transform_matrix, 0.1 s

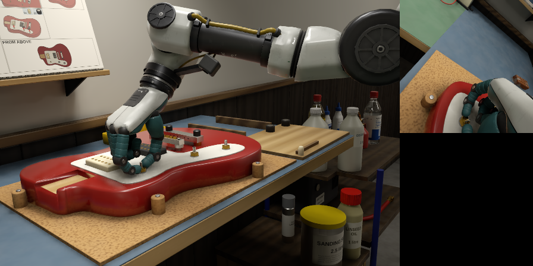R 615 -159 52, 0 0 -100, 50 87 0, 1, tips 13 34 107, 23 57 109, 7 44 70, -10 41 62, -22 41 57. Base. Camera 343 369 258, 29 -93 -24, -96 -29 -4
matrix: -0.866 0.499 -0.003 0.615 0.499 0.866 -0.002 -0.159 0.002 -0.004 -1.000 0.052; gripper: 0.001; thumb: 0.013 0.034 0.107; index: 0.023 0.057 0.109; middle: 0.007 0.044 0.070; ring: -0.010 0.041 0.062; little: -0.022 0.041 0.057
base: 0.000 0.000 0.000

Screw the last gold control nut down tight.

matrix: -0.866 0.500 -0.004 0.614 0.500 0.866 -0.002 -0.160 0.003 -0.004 -1.000 0.051; gripper: 0.000; thumb: 0.019 0.040 0.104; index: 0.020 0.052 0.106; middle: 0.007 0.044 0.069; ring: -0.010 0.041 0.063
